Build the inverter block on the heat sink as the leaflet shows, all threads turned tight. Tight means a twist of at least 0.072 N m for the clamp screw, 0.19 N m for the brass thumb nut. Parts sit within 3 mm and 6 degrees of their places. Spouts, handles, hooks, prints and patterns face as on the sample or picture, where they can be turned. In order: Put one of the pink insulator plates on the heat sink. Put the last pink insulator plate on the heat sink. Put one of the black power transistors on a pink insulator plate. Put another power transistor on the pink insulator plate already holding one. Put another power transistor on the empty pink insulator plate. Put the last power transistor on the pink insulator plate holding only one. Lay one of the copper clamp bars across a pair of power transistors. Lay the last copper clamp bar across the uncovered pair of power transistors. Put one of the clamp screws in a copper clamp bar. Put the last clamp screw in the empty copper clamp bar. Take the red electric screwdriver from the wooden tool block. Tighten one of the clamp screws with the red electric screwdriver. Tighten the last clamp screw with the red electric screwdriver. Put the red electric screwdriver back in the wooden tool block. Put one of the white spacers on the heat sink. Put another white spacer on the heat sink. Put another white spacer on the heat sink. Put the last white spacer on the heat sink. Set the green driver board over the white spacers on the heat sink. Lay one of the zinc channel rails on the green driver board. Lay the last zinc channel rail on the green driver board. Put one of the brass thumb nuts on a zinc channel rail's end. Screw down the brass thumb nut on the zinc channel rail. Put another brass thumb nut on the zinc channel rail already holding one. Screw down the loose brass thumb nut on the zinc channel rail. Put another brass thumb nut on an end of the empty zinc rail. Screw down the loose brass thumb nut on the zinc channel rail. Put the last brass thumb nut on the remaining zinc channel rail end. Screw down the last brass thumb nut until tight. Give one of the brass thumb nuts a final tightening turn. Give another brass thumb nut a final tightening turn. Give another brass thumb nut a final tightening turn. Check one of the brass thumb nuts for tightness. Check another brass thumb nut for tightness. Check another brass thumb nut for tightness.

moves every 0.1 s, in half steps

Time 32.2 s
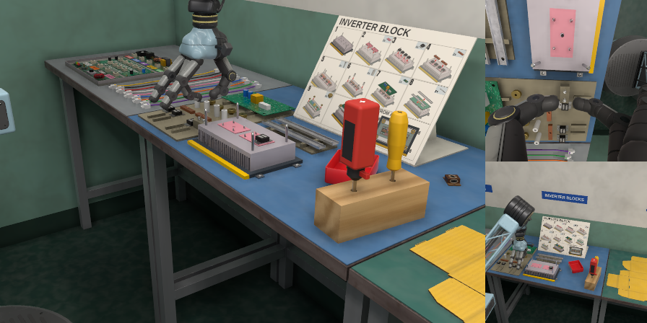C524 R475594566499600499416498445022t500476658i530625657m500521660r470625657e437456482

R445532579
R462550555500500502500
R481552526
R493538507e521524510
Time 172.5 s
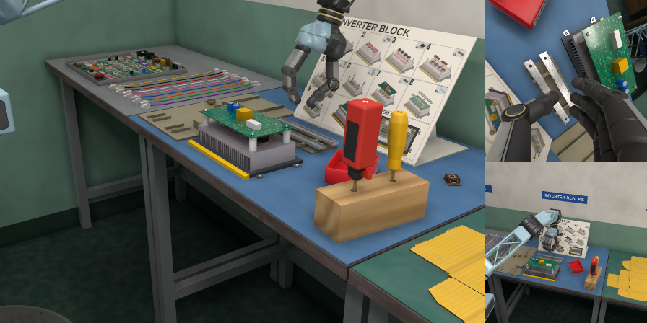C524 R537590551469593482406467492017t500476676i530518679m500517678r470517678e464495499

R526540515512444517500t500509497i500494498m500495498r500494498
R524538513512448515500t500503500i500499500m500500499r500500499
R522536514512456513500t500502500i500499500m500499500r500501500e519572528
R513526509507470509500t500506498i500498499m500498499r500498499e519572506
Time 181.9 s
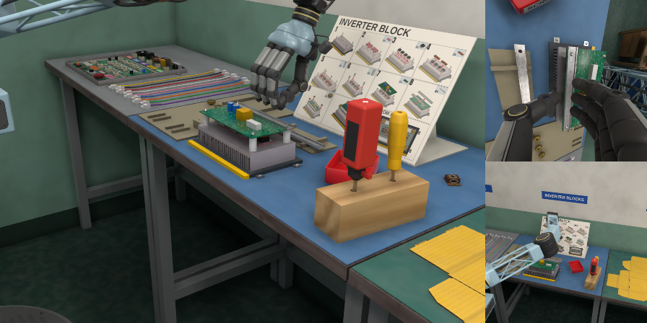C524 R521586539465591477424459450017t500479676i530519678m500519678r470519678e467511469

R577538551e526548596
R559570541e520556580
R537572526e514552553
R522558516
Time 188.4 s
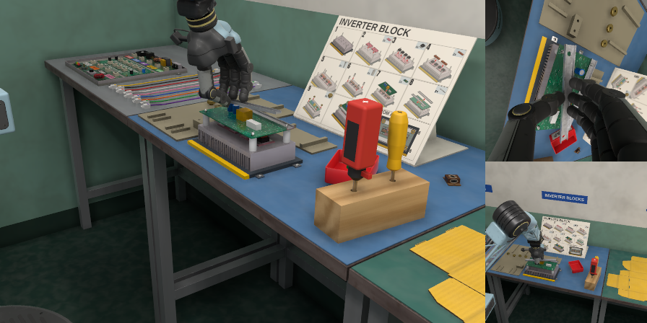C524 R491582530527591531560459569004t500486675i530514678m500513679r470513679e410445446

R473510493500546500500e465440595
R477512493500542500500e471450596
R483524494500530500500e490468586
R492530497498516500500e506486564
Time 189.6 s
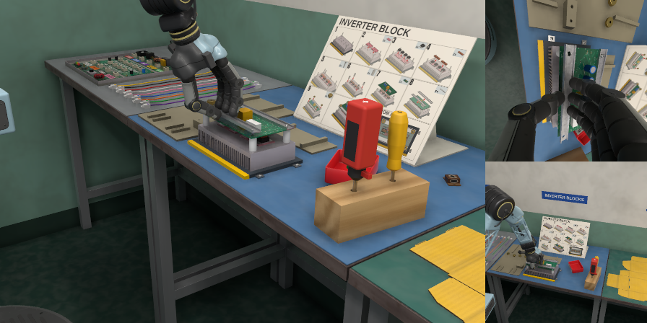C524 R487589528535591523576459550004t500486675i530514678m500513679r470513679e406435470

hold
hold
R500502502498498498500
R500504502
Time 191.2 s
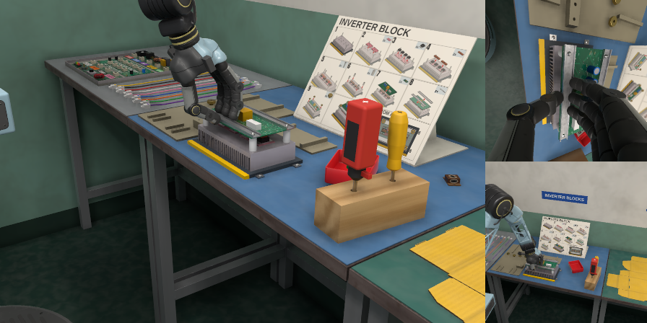C524 R487591528535591522575458551008t500483676i530514678m500514678r470514679e408435474

Rt500497500i500504500m500504500r500504500
Rt500496500i500504500m500504500r500504500
Rm500504500r500504500
Rt500498500i500502500r500503500
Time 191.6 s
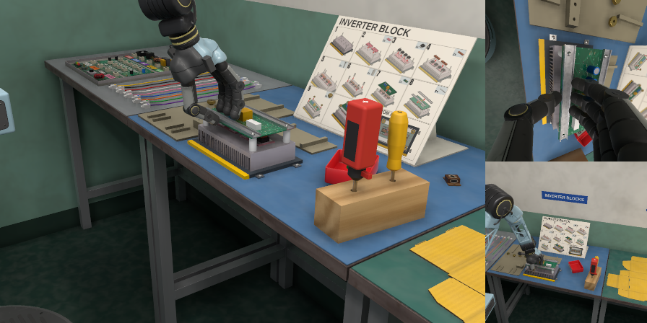C524 R487591529535591522575458551015t500480676i530518678m500518678r470518679e408435474

R500498500
R500484500r500501499
R500470500
R500464500
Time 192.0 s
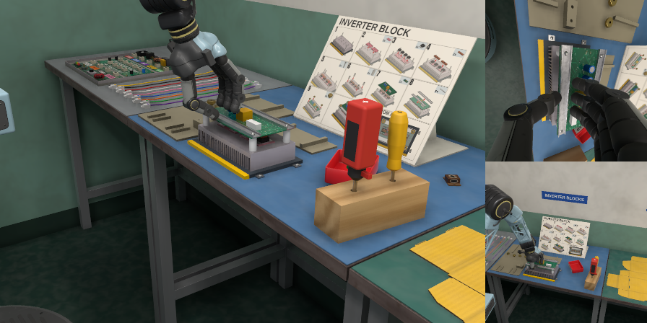C524 R487587528535591522575458551016t500479676i530519678m500519678r470519678e405434471

R500470500
R500482500
hold
hold
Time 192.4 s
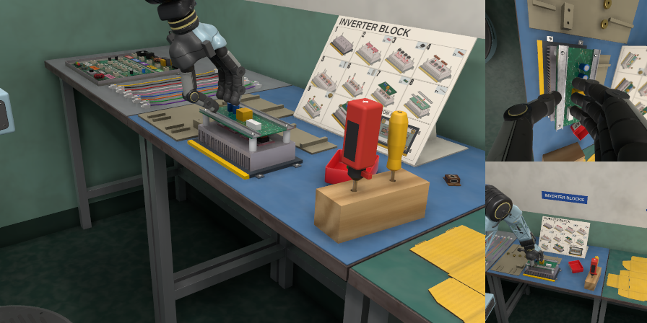C524 R487584529535591522575458551016t500479676i530519678m500519678r470519678e402433467

hold
Rt500499500i500501500r500501501
Rt500489504i500515504m500510503r500514504
Rt500468508i500548505m500533506r500548506
Rt500443504i500579494m500556503r500579494
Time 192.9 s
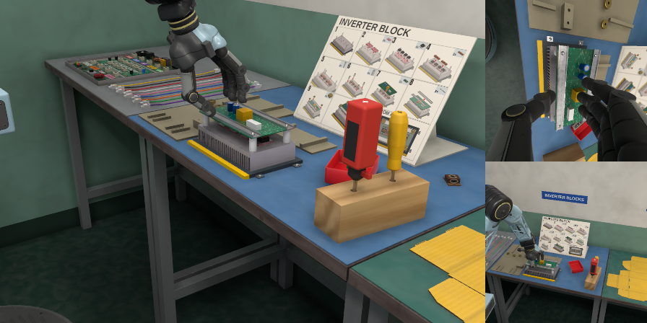C524 R487584529535591522575458551056t500461682i530550685m500540684r470550685e403433467

Rt500443498i500583477m500558497r500584477
Rt500456492i500557475m500540493r500556475
Rt500476493r500527483
Ri500511491r500511491
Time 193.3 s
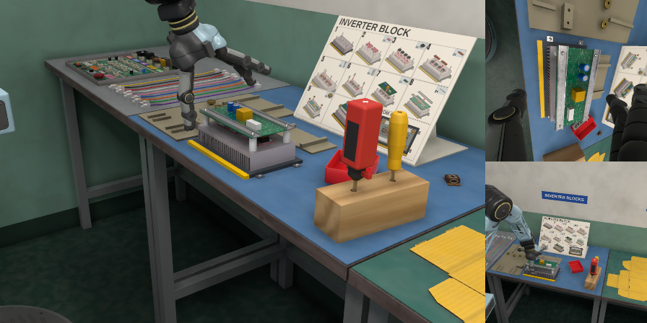C524 R487584528535591522575458551152t500410677i530622660m500589679r470621660e403433467

Rr500505495
R500500502500498500500t500500499m500499500
R501496510500488498500t500504499m500495500
R504492520500474496500t500507499i500504496m500492500
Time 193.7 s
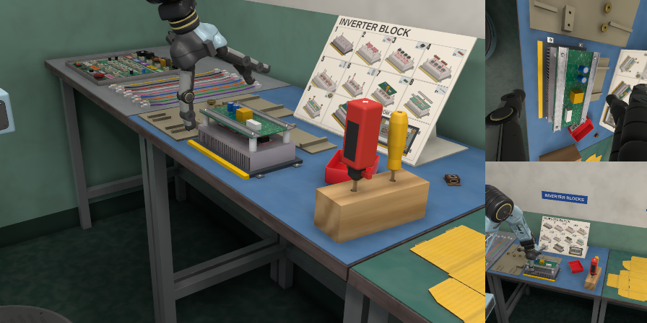C524 R487583530535591524572458556151t500412676i530620661m500586678r470620662e403434466

R507492527499462494500t500509500m500490500
R510494533497456492500t500510500m500490500e532542428
R511498539497450490500t500509500m500490500
R511500543497446492500t500507499m500490499
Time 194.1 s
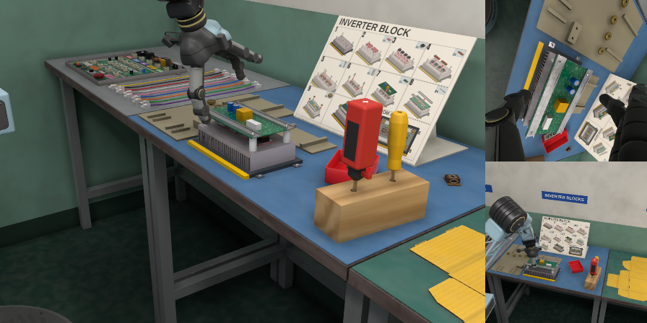C524 R489583538530590533546456578127t500423676i530620661m500573679r470619662e409442452

R511500543497446492500t500506499m500490499
R511500543497444490500t500506500m500489500
R511500545495444491500t500507500m500489500
R516500546495444491500t500501500m500489500e563590450
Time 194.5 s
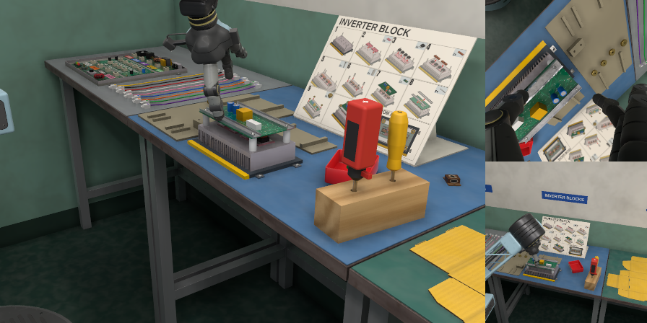C524 R489583546519590538511459591122t500414673i530620661m500559678r470619662e421458437

R524500551495442489500t500505502m500489500e566592464
R533498555496436484500m500489500e568590478
R543496559496426480500m500489495e571590489
R525510555492424485500m500489490e574594499
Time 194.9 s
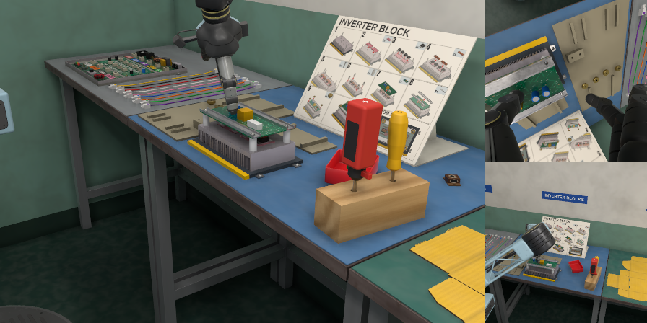C524 R489583555508593535478467592113t500408671i530620661m500545675r470619662e433472435

R535502558496426480500m500489486
R506504501500502500500t500529506i500503497m500501497r500503497
R511502493502506500500t500543507m500518509
Rt500547506i500503497m500517511r500506495
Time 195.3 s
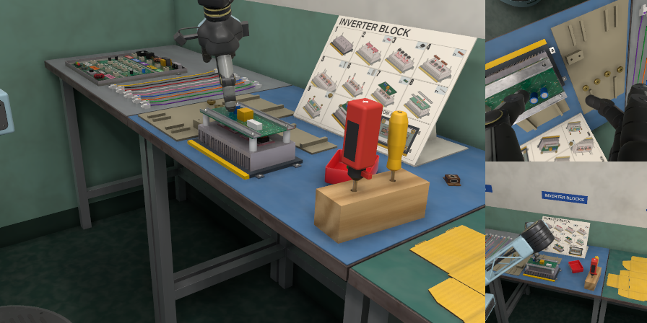C524 R489583556506595532487469594098t500429676i530618663m500551674r470618663e435471440

R496508502t500529501i500506494m500514507
R500502500t500505500r500507493
Rt500497500r500503497
R502498500t500494500m500497500
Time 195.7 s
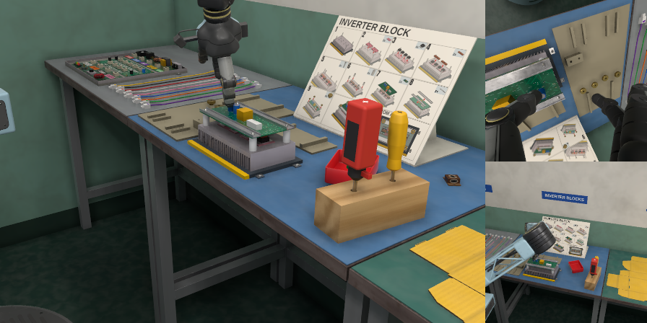C524 R489583557505594534477469592094t500442676i530619662m500559678r470622660e436474438

R503490494502496498500t500499500m500493500
R501480492t500503500m500490500
R502472500500490496500t500506500m500489499e495500493
R504472514497480494500t500509500m500489494e506508501
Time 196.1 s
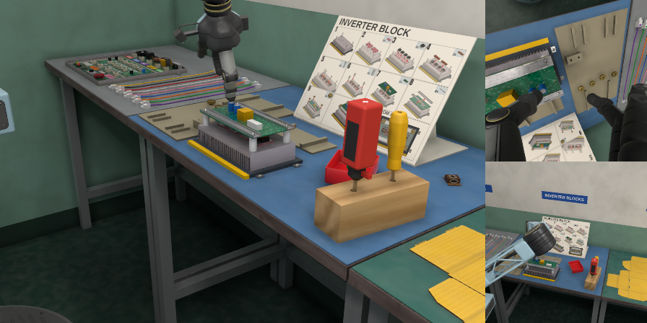C524 R489579556505594534472469591079t500445676i530619662m500548677r470622660e435474436

R509480527495468493500t500510497m500489489e524518513
R512488537493458491500t500511491m500490485e537528524
R513494545491450489500t500511486m500490488e544532535
R514500549491446489500t500511485m500491493e548536545
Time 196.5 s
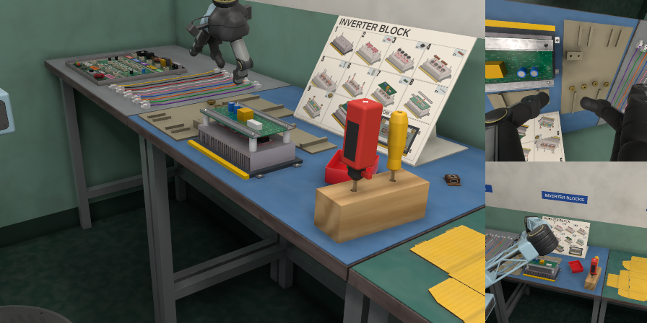C524 R492577564502595530442476578050t500459666i530619662m500533661r470622660e442479440

R516500550489444489500t500510490m500490498e548534551
R518502548487444490500t500507494m500494499e547530559
R516506548487444490500t500505498m500495500e544526565
R516514550485444490500t500504500m500497500e543526571
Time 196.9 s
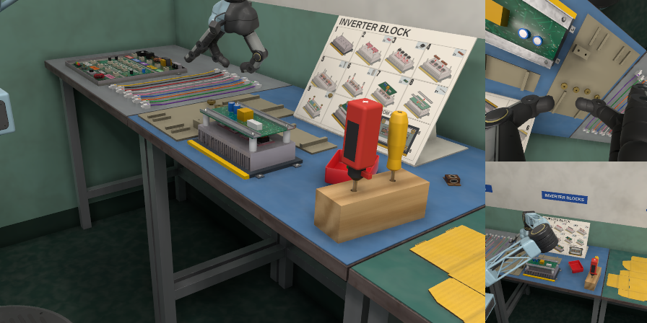C524 R495578574498598521413488548033t500469656i530619662m500525660r470622660e452486453

R516534546485446490500t500505502e541530574
R513556543485452492500t500503501e539536574
R513570539485458492500t500505499i500504497m500496498r500501499e537540570
R512572537485462492500t500501500i500506495m500499500r500503497e532538569
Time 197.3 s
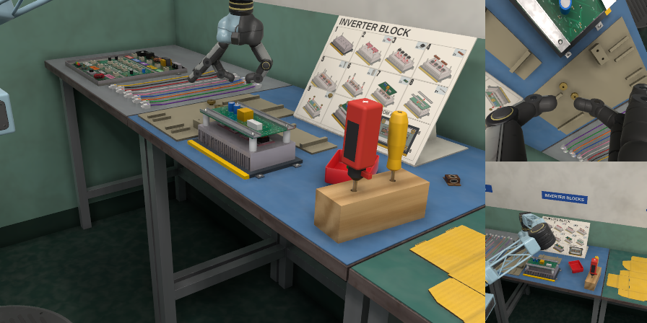C524 R498590583498600509401497515025t500473657i530621661m500522659r470621660e461495468

R508572531487466493500m500498499r500503497e527538561
R507566523489472495500t500501501m500502501r500505496e522536550
R506554517491480495500t500501500e517530538
R503540512496486497500e509516527
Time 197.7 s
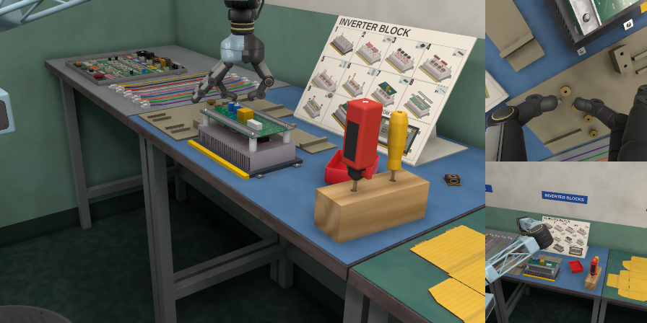C524 R500603588500600501400500496026t500474658i530624657m500523660r470624657e466503480

R501524506r500501499e504508514
Re502504504
R500498500500500498500
hold
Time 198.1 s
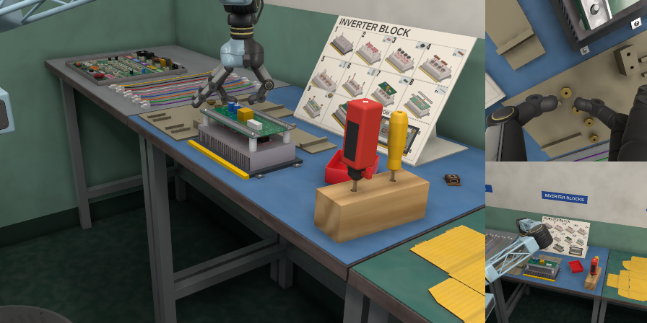C524 R500605588501600501400501494026t500474658i530624657m500524660r470625657e466504481

hold
Re493478511
Re483450522
R500500500e478438531
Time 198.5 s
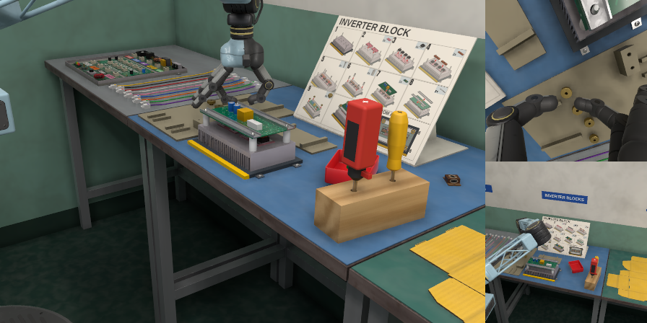C524 R500605588501600500400501494026t500474658i530624657m500524660r470625657e465498484

Re478440533
Re476442535
Re474444537
Re474448537
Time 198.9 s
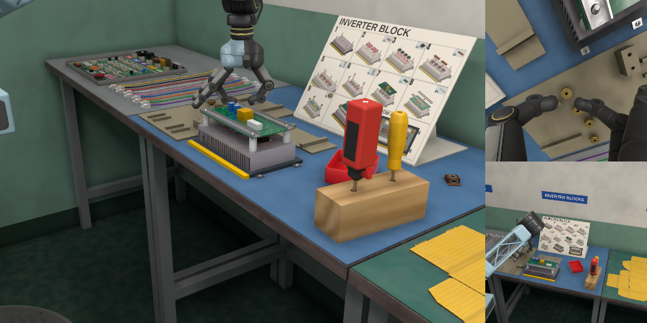C524 R500605588501600500400501494026t500474658i530624657m500524660r470625657e460486491

Re474452537
R500498498e474456539
Re473458542
Re473462542
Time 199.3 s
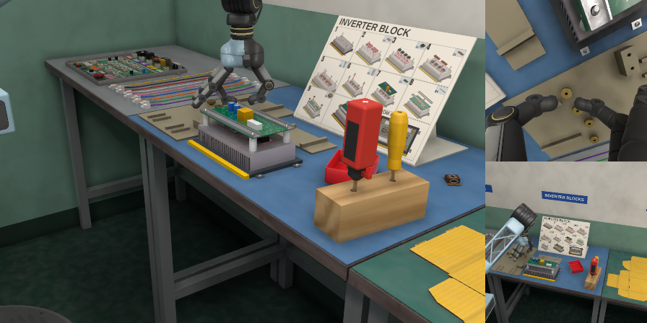C524 R500605588501600501400501494026t500474658i530624657m500524660r470625657e454476499

Re475466541
Re475468543
R498500502e473470544
R498500502e473474544
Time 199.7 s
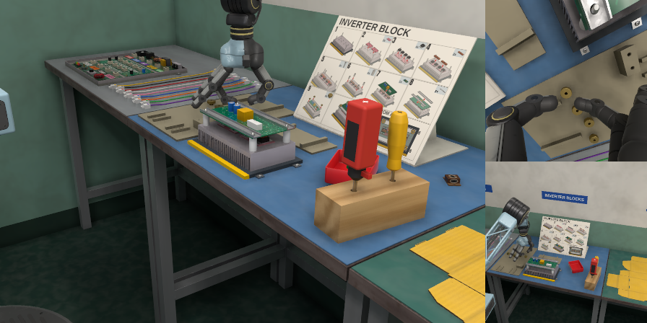C524 R500605588501600501400501494026t500474658i530624657m500524660r470625657e448469508

Re473474542
Re475476541
Re475480541
Re475482541
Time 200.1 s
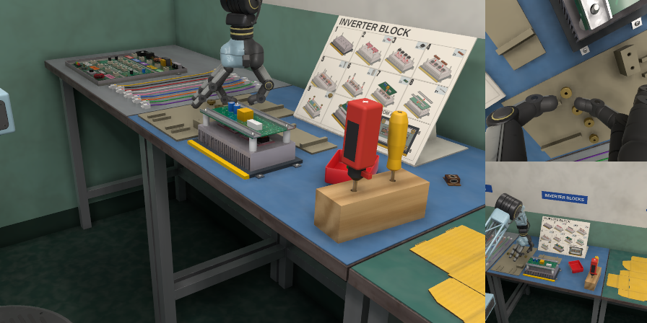C524 R500605588501600501400501494026t500474658i530624657m500524660r470625657e443464517

Re475484541
Re477486541
Re477488541
Re474488539
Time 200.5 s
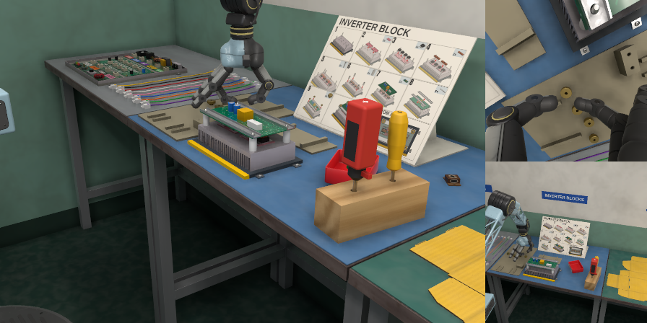C524 R500605588501600501400501494026t500474658i530624657m500524660r470625657e437461525

Re478492535
hold
R502500498
hold
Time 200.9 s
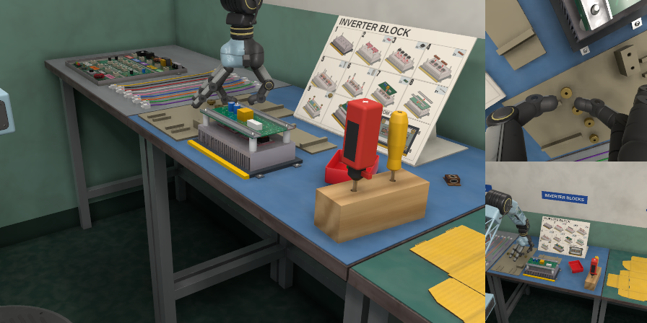C524 R500605588501600501400501494026t500474658i530624657m500524660r470625657e435460530

R500500500
hold
R498502502
R498514504
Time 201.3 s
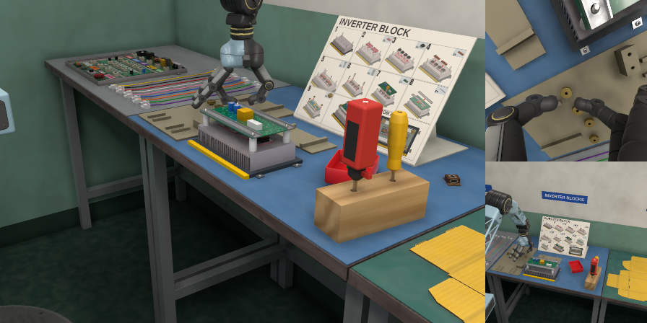C524 R500605589501600501400501494026t500474658i530624657m500524660r470625657e435460530

R499528506
R500530504
R500524502
R500516500500502500500
